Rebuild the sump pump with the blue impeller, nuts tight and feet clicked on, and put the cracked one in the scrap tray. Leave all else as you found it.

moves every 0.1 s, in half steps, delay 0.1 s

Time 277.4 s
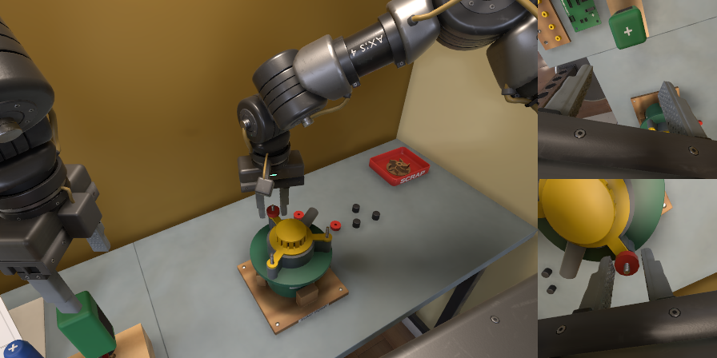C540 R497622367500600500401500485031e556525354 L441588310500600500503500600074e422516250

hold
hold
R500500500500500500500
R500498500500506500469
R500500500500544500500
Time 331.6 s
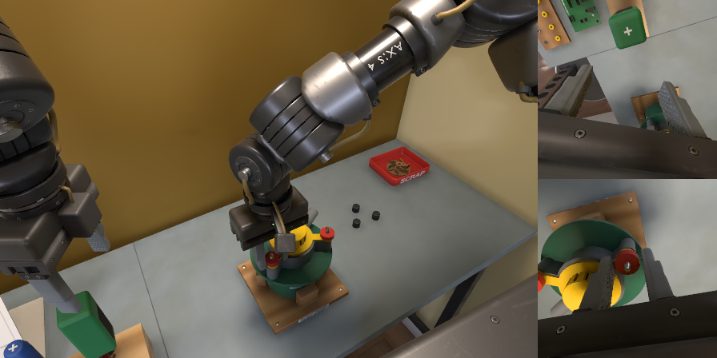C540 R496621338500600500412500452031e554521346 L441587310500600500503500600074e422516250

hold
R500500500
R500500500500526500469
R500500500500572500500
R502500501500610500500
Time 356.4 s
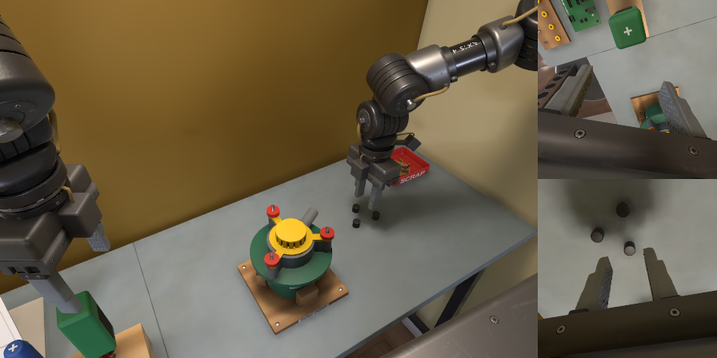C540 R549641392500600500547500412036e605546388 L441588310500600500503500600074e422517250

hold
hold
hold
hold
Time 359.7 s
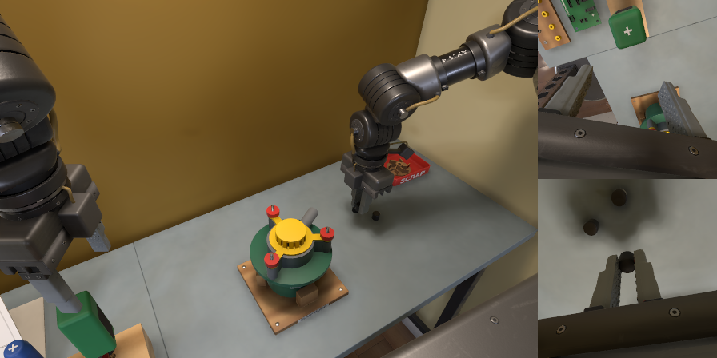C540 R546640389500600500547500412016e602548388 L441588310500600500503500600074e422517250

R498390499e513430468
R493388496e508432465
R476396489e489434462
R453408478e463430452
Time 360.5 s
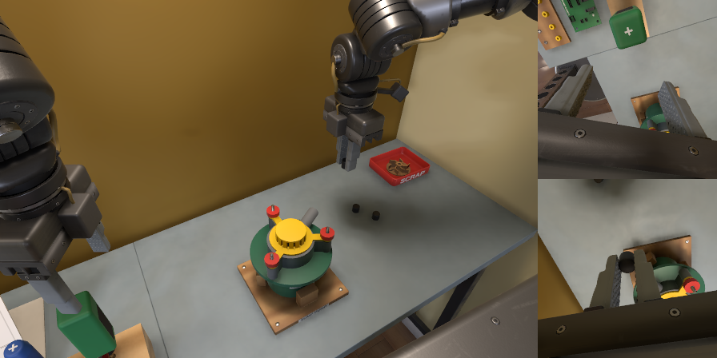C540 R533606384500600500547500412016e594523373 L441588310500600500503500600074e422516250

R398500452e406506468
R398500452e405508460
R398504452
R400510453
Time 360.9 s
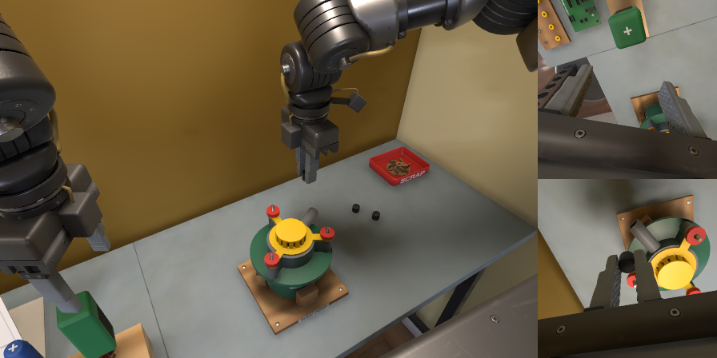C540 R510606373500600500547500412016e575524366 L441588310500600500503500600074e422516250

R420524462
R453542478
R483544493
R498526499
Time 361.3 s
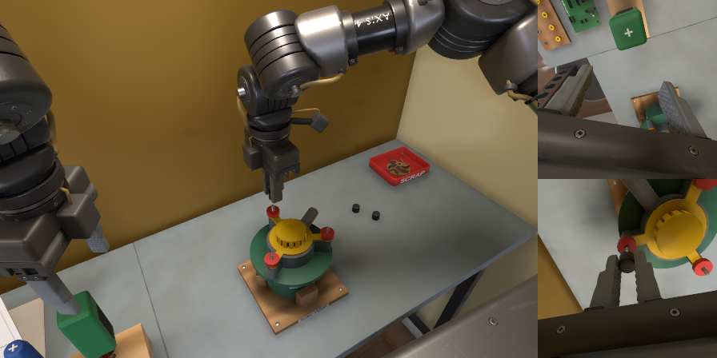C540 R497612367500600500547500412016e560529360 L441588310500600500503500600074e422516250

hold
hold
hold
R500500500
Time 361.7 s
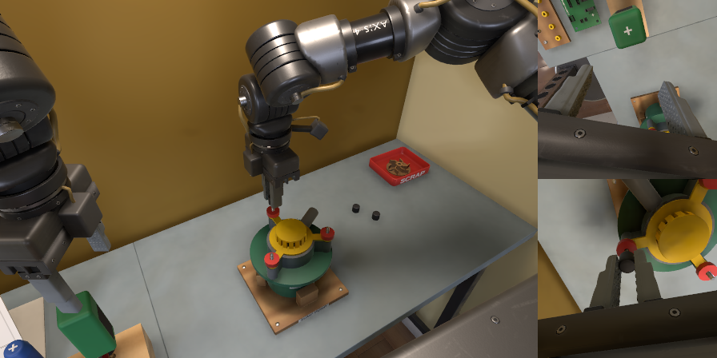C540 R497613367500600500547500412016e559531361 L441587310500600500503500600074e422516250

R500506500
R500510500
R500512500
R500510500
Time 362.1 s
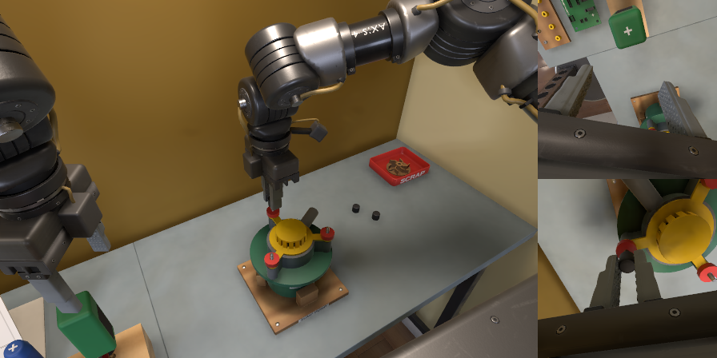C540 R496615367500600500547500412016e559531361 L441588310500600500503500600074e422516250

R500510500
R500510500
hold
hold
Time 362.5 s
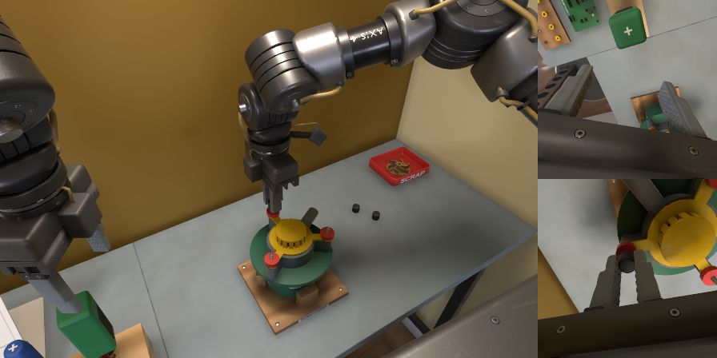C540 R496617367500600500547500412016e558532362 L441588310500600500503500600074e422516250

hold
R500508500
R500516500
R500520500
R500524500
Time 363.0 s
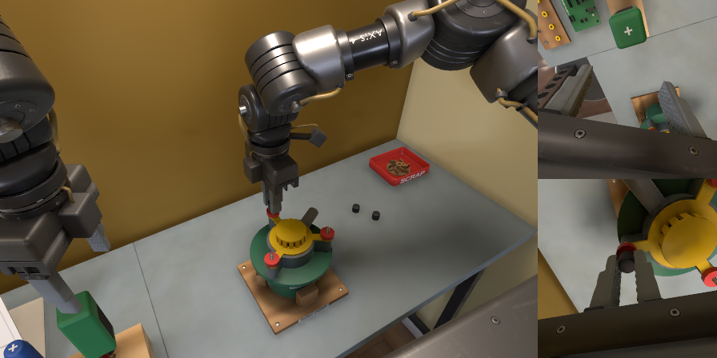C540 R496617367500600500547501412016e558533362 L441587310500600500503500600074e422516250

R500526500
hold
hold
R500510500
R500500500
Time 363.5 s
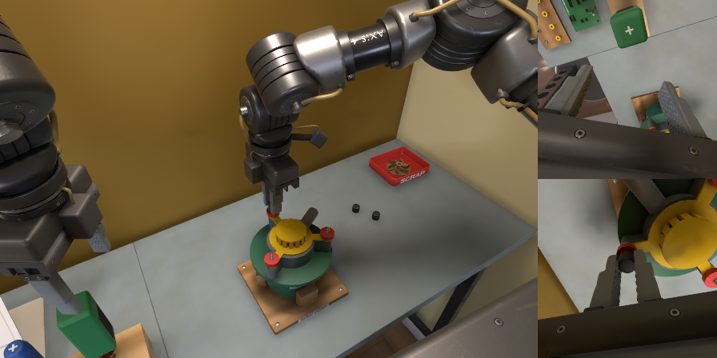C540 R496617367499600501547501412016e558533363 L441587309500600500503500600074e422516250

R501496498
hold
hold
hold
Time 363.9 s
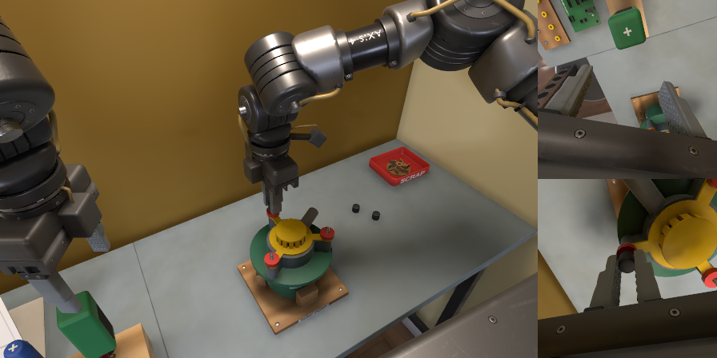C540 R496617367500600500547500412016e558533362 L441588310500600500503500600074e422517250

hold
R501500498
hold
hold
hold
R500500500
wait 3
R500500500500500500520
hold
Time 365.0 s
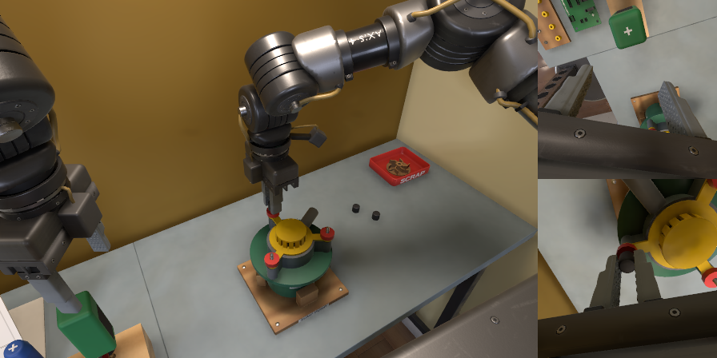C540 R496617367500600500547500412016e558533363 L441588310500600500503500600074e422516250

hold
hold
R503490499
R504458500
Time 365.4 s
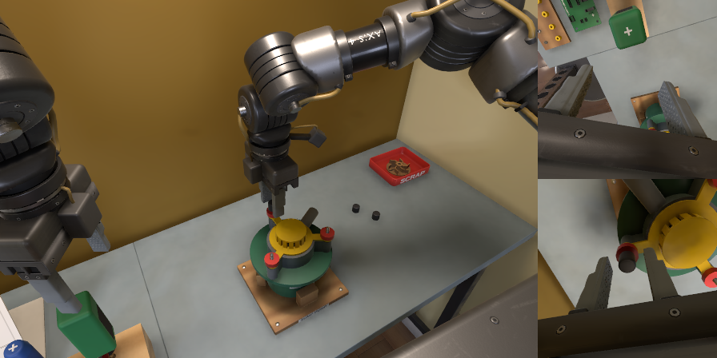C540 R496617367500600500547500412036e558533362 L441588310500600500503500600074e422516250

R515430506
R547436522
R584464538
R607488551
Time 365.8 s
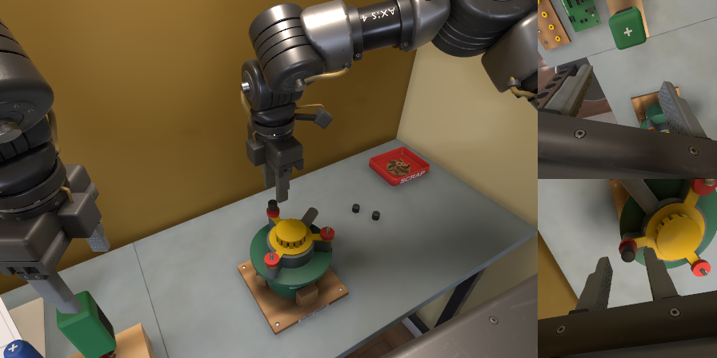C540 R500607368500600501547501412036e563527361 L441588310500600500503500600074e422516250

R611498556e602486546
R610500553e602488539
R608500549e601490532
R606500548
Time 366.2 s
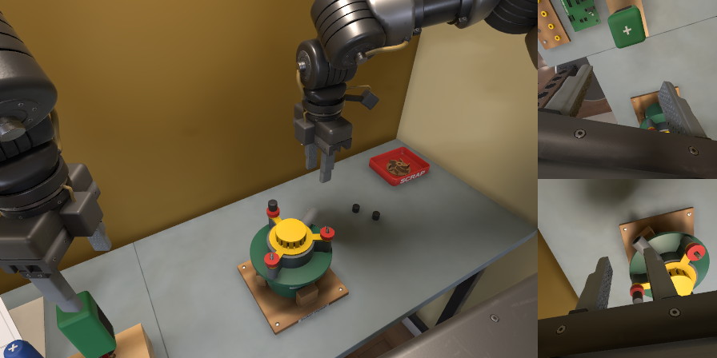C540 R521606379500600500547500412036e583524371 L441588310500600500503500600074e422517250

R610502553
R609506555
R607516551
R598538546e583522519
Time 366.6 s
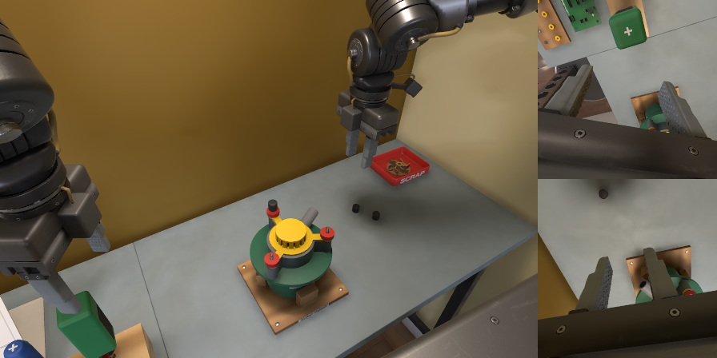C540 R543606388499600500547500412036e603524376 L441588310500600500503500600074e422517250

R584562538e568534522
R562590528e546548528
R539608520
R517616510
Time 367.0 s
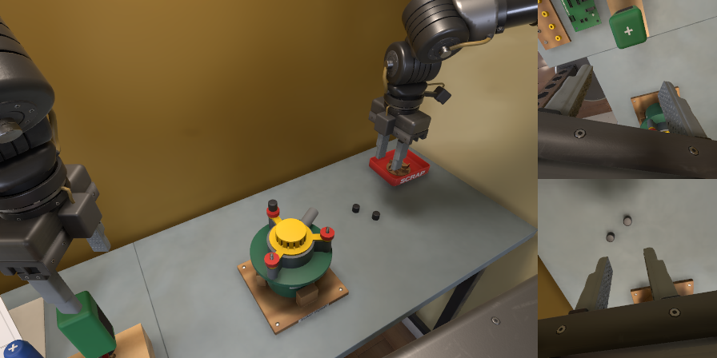C540 R560618396500600500547500412036e618531380 L441587310500600500503500600074e422517250

R505614503
R500600500
R500576500
R500542500
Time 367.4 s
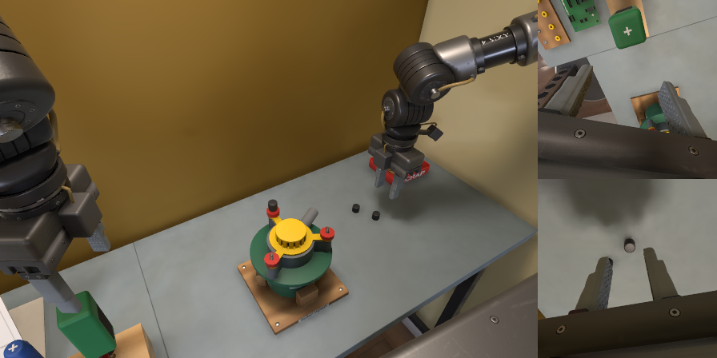C540 R562640397500600500547500412036e617545387 L441588310500600500503500600074e422517250

hold
hold
hold
hold
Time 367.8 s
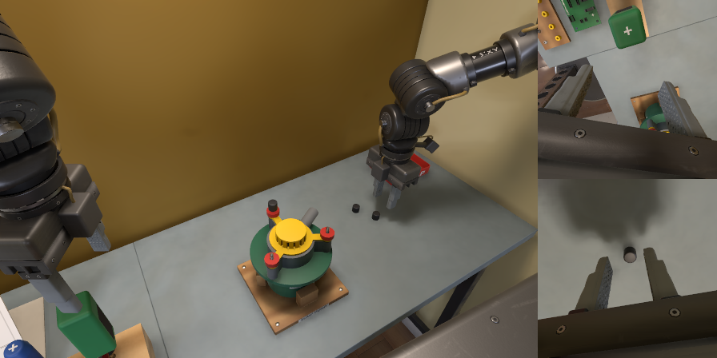C540 R562645397500600500547500412036e617549389 L441587310500600500503500600074e422516250

R490526494e482510504
R479552488
R479564488
R488554493
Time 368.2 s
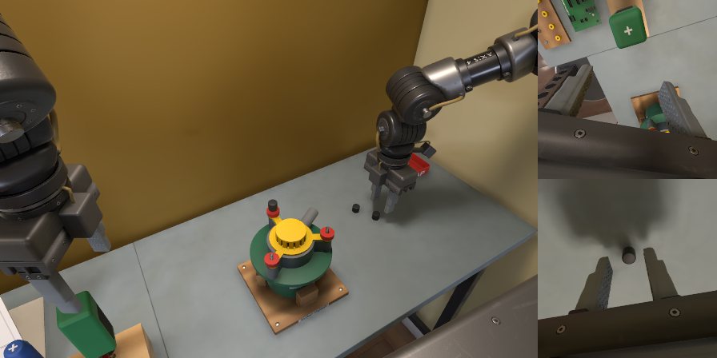C540 R560650396500600500547500412036e614551390 L441587310500600500503500600074e422517250

R497532498
hold
hold
R501498498
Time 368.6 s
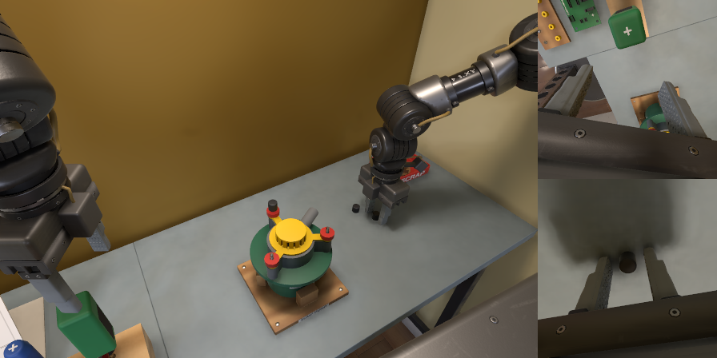C540 R559657396500600500547500412036e611556391 L441587310500600500503500600074e422517250

hold
R500500500500500500464
hold
hold
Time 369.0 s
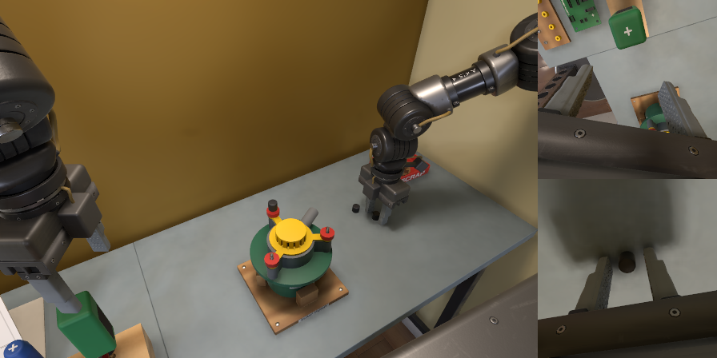C540 R559657395500600500547500412036e611556391 L441588310500600500503500600074e422517250

hold
hold
hold
R502480501
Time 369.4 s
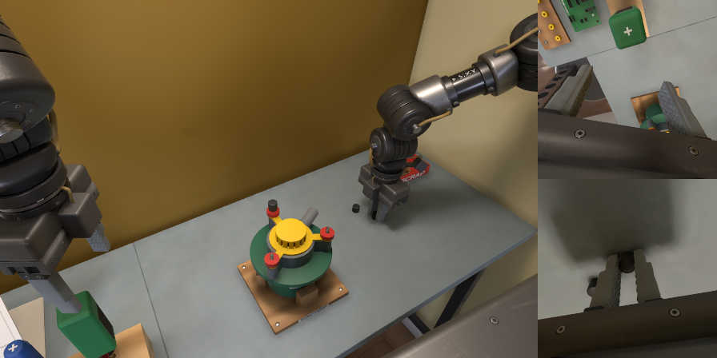C540 R559657395500600500547500412016e611556391 L441588310500600500503500600074e422517250

R502446501
R500412500e515438481
R499394497e512428475
R499384497e515424469
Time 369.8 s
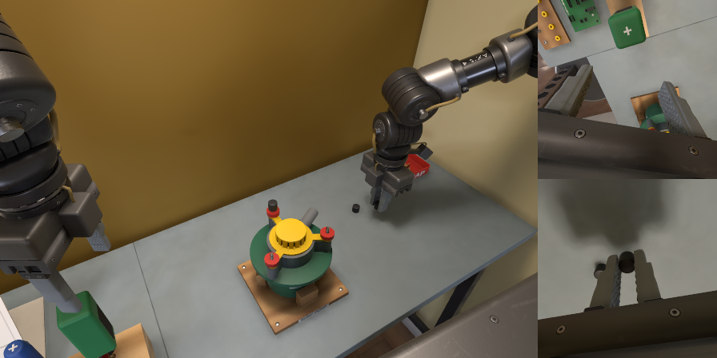C540 R559646396500600500547500412016e613550389 L441587310500600500503500600074e422517250

R500384500e514428467
R498384499e511430465
R493386492e504432464
R480396475
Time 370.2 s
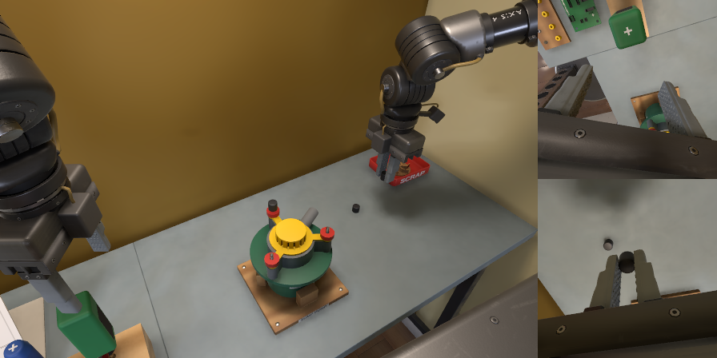C540 R558623395500600500547500412016e616535383 L441587310500600500503500600074e422517250

R459410454
R443438434
R432466421
R427488413e435482482
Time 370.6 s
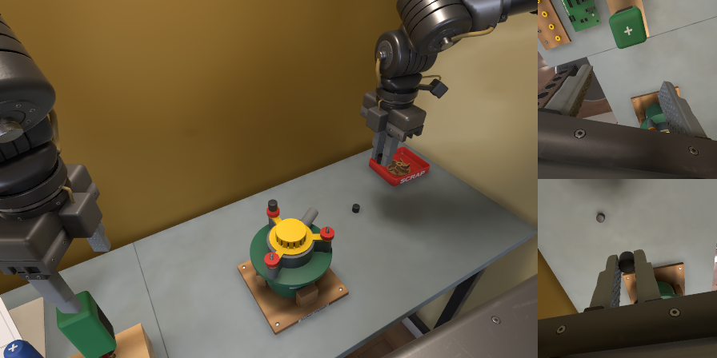C540 R550607385500600501547501412016e612525376 L441588310500600500503500600074e422516250

R426498412e427486482
R426500412e424488480
R424500411e422492479
R424502411
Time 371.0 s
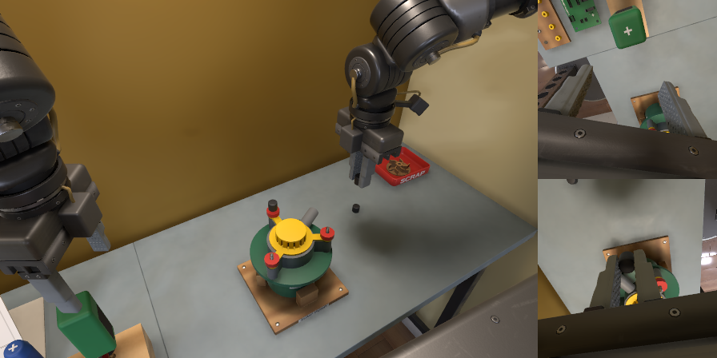C540 R535606368500600501547500412016e598521373 L441587310500600500503500600074e422516250

R424508411
R439522429
R465542457
R487544486
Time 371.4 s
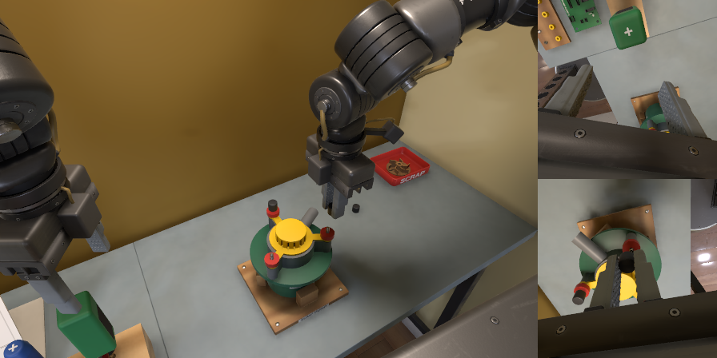C540 R522609353500600501547500412016e582522368 L441588310500600500503500600074e422516250

R499528497
hold
hold
hold
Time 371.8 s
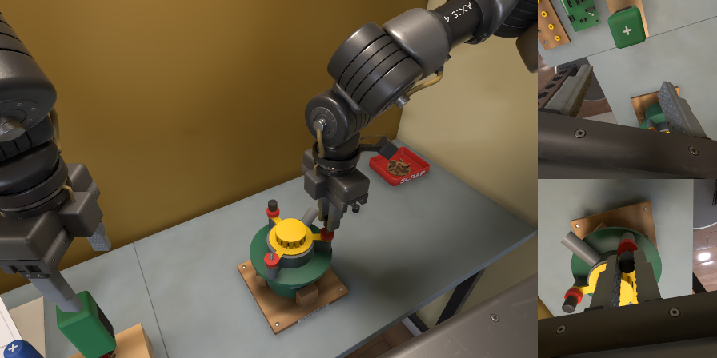C540 R521614352500600500547500412016e578525370 L441588310500600500503500600074e422516250

R500500500
R499504502
R500508500
R500512500
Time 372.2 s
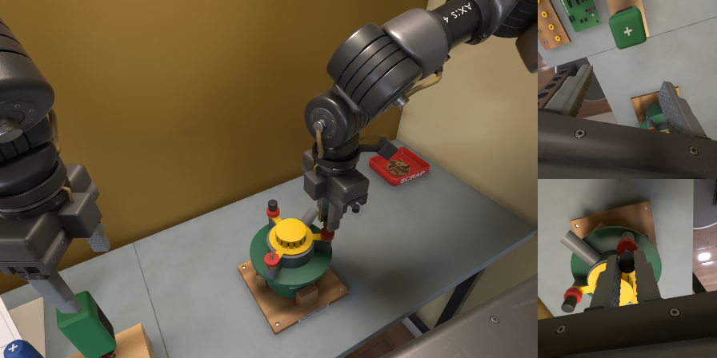C540 R521614352500600500547500412016e578525370 L441588310500600500503500600074e422516250

R500512500
R500510500
R500508500
R500506500
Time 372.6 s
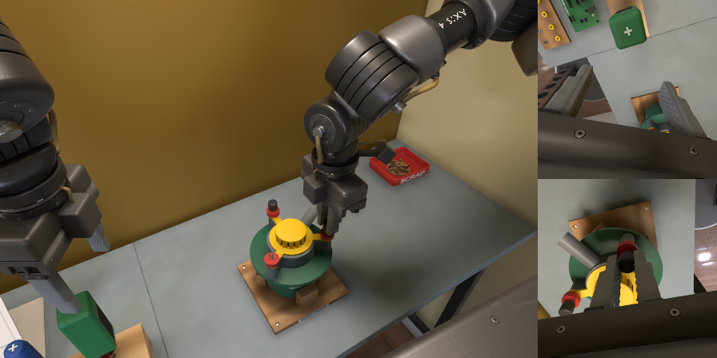C540 R521616352500600500547500412016e577527370 L441588310500600500503500600074e422516250

hold
hold
hold
R500508500
R500516500
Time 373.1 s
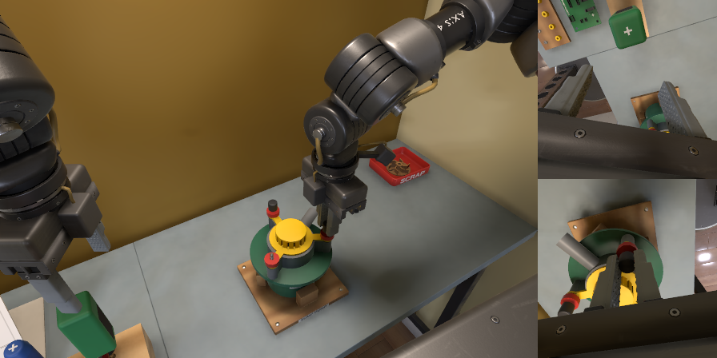C540 R521617352500600500547500412016e577527371 L441588310500600500503500600074e422516250

R500520500
R500524500e494510503
R500526500e494510503
hold
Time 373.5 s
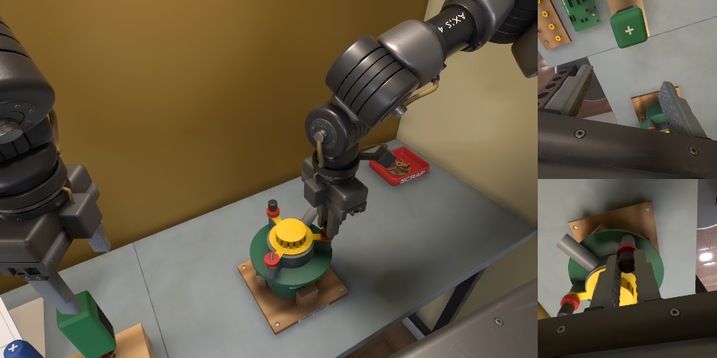C540 R521617352499600501547501412016e577528371 L441587309500600500503500600074e422516250

hold
R500510500
R500500500
R500496500
hold
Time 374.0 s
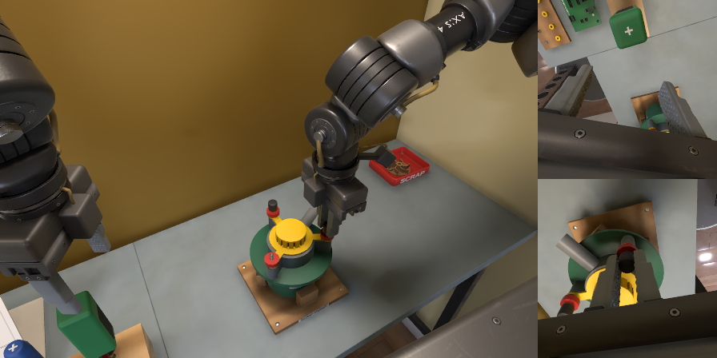C540 R521617352500600500547500412016e577527370 L441588310500600500503500600074e422517250

hold
hold
hold
R500500500
hold
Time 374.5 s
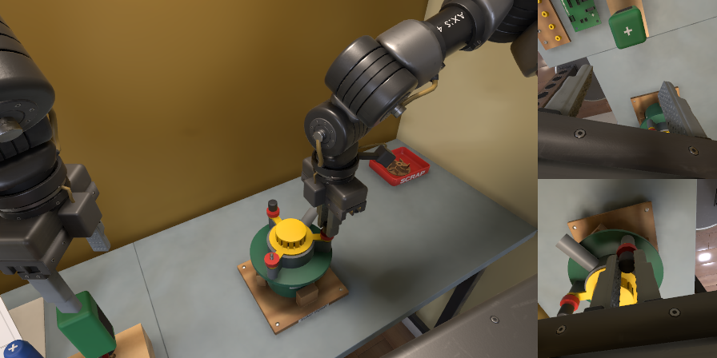C540 R521617352500600500547500412016e577527371 L441587310500600500503500600074e422516250

hold
hold
R500500500500500500520
hold
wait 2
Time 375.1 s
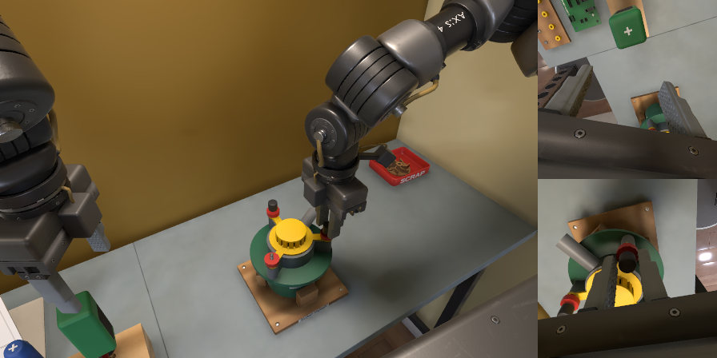C540 R521617352499600500547501412032e577527371 L441587310500600500503500600074e422516250

hold
hold
R502486501
R503450502
R511428518
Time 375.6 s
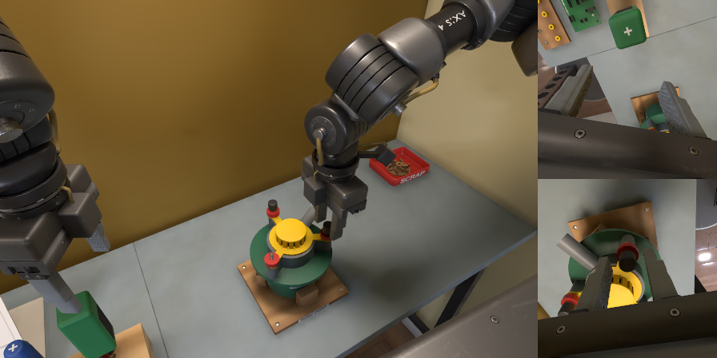C540 R521616352500600500547500412036e577527370 L441588310500600500503500600074e422516250

R531442552
R549472585498500499500
R560492605e570500523
R561498608e567502519
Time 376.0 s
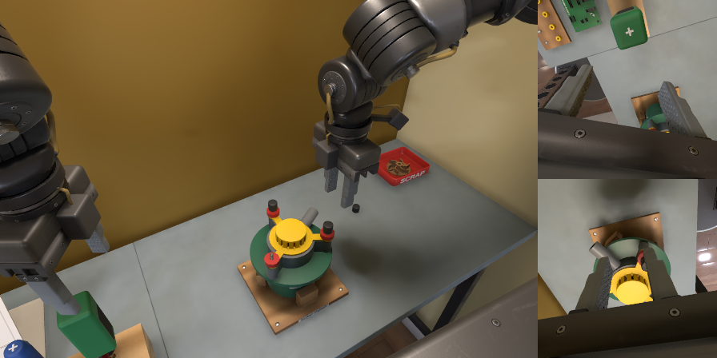C540 R527606363500600500547500412036e587522370 L441587309500600500503500600074e422516250

R562500606e561504518
R561502603
R561508603
R559522600
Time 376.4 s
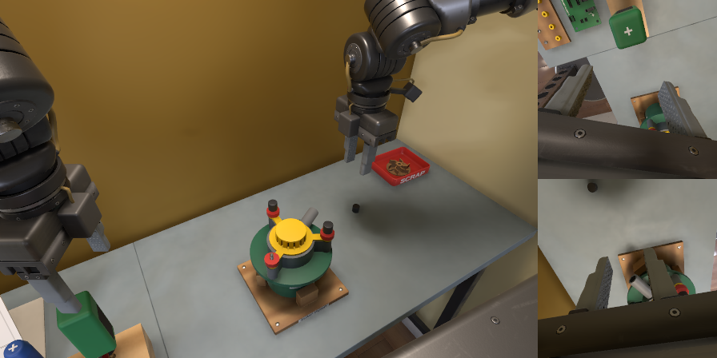C540 R540606384500600499547499412036e599523374 L441587310500600500503500600074e422516250

R553544594
R544568577
R531592554
R519610531e504560534
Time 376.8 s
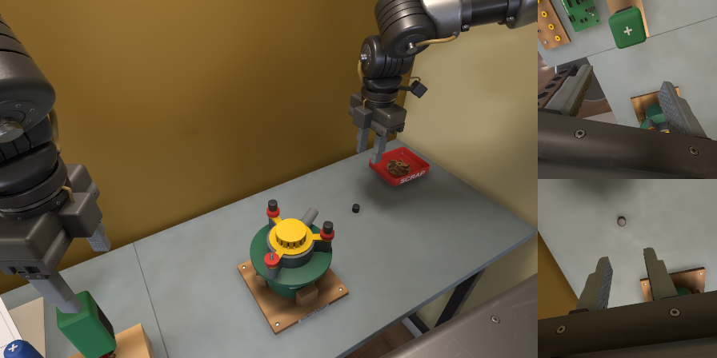C540 R550616401500600499547499412036e606529380 L441587310500600500503500600074e422516250

R508618514
R502612505
R500596500
R501570498
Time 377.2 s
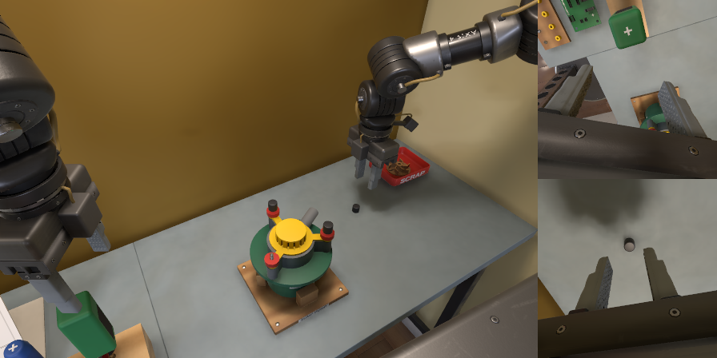C540 R551638404500600499547499412036e606542386 L441588310500600500503500600074e422516250

R501536498
hold
hold
hold
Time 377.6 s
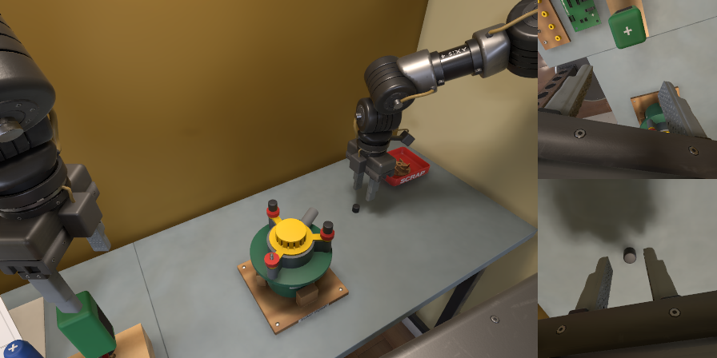C540 R551645404500600500547500412036e605549389 L441587310500600500503500600074e422516250

hold
R488528493
R477554487
R477566487e466538508
R489552496e481528505
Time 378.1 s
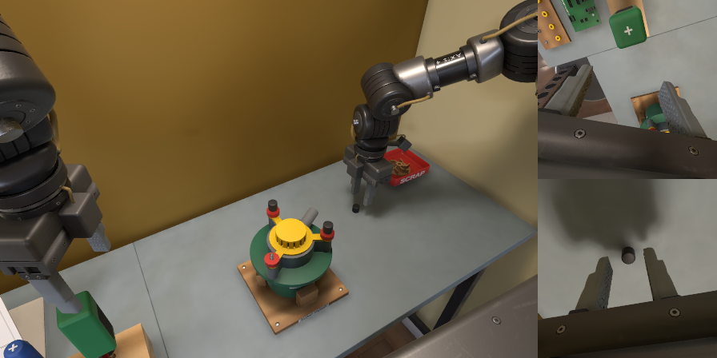C540 R549650403500600499547499412036e603552390 L441587310500600500503500600074e422516250

R498530499
R500510500502500501500
hold
hold
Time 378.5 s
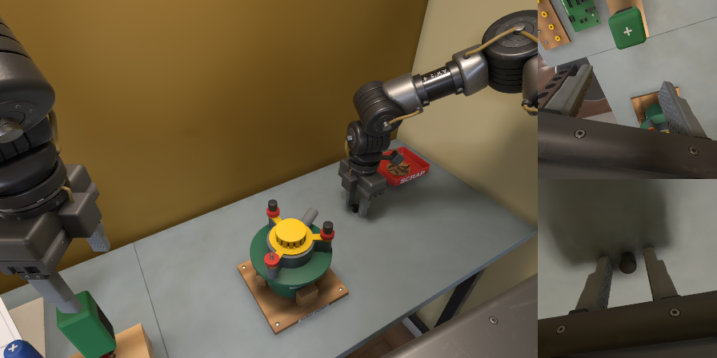C540 R548657402500600500547500412036e600556390 L441588310500600500503500600074e422517250

hold
R500500500500500500464
hold
hold
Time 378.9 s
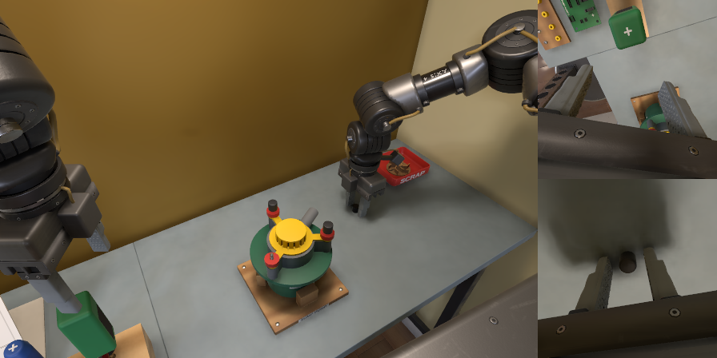C540 R548657402500600500547500412036e600556390 L441588310500600500503500600074e422517250

hold
hold
hold
R501480498
R501446498
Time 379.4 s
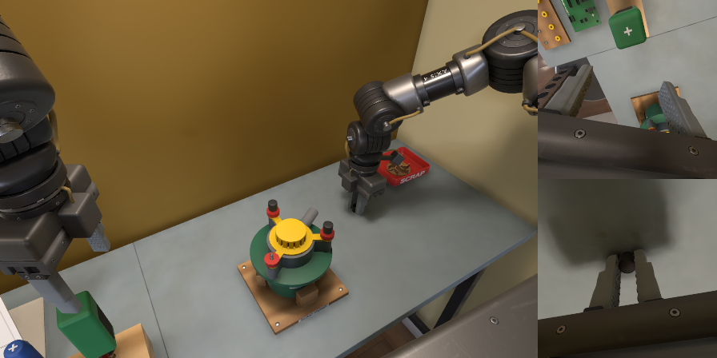C540 R548657402500600500547500412017e600556390 L441588310500600500503500600074e422517250

R500412500
R500392500
R500384500
R500382500e509424468
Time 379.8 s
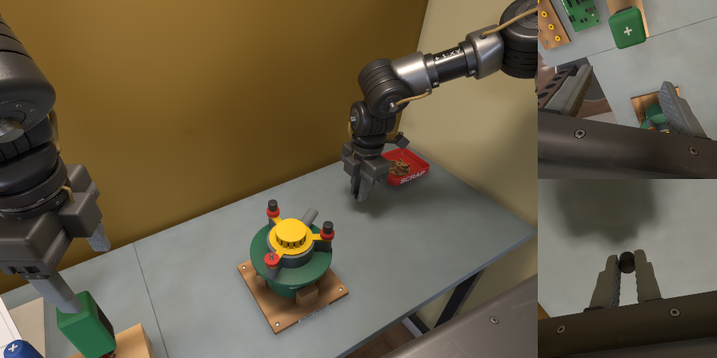C540 R548643402500600500547500412017e603547388 L441588310500600500503500600074e422517250

R497384496e504426465
R492382491e498426460
R477394471
R461412451
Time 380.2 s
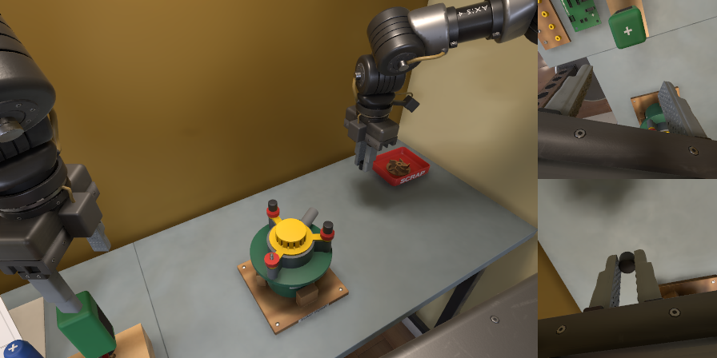C540 R547620402500600500547500412017e604532381 L441588310500600500503500600074e422516250

R444440429
R433468419
R428490411
R426498408e437490478
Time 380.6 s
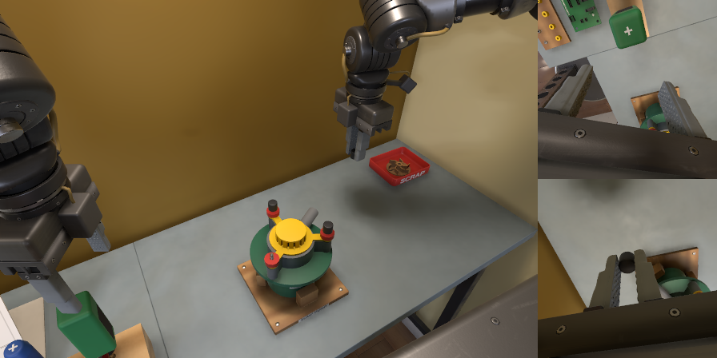C540 R537606389500600501547500412017e598524375 L441587310500600500503500600074e422517250

R426500408e432492473
R426500408e431494472
R426500408e429500471
R426500408e426500465
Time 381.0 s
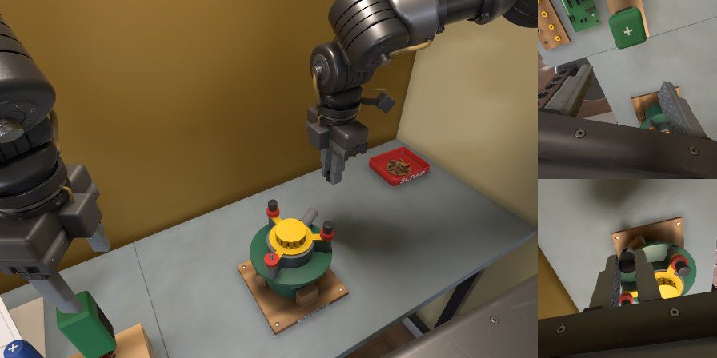C540 R524606374500600501547500412017e584523370 L441588310500600500503500600074e422517250

R428500409e424502460
R428500409e425502453
R428502409e423504450
R428508409e423508445
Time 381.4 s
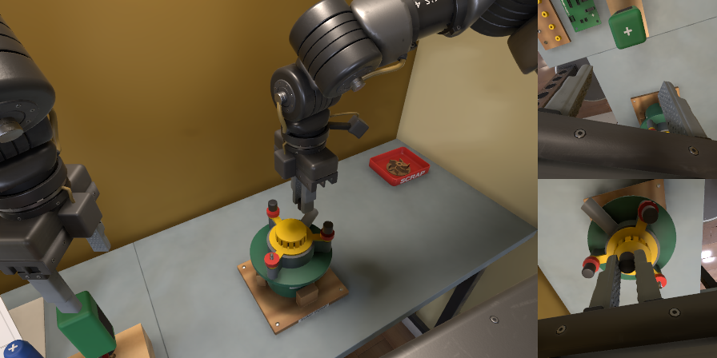C540 R508606353500600500547500412017e569523362 L441588310500600500503500600074e422516250

R439522424
R464542454
R485544482
R499528497
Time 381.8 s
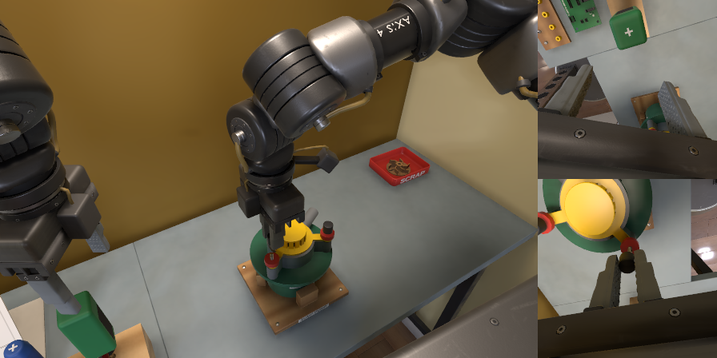C540 R496610339500600501547500412017e556526354 L441588309500600500503500600074e422516250

R502508501
hold
hold
hold
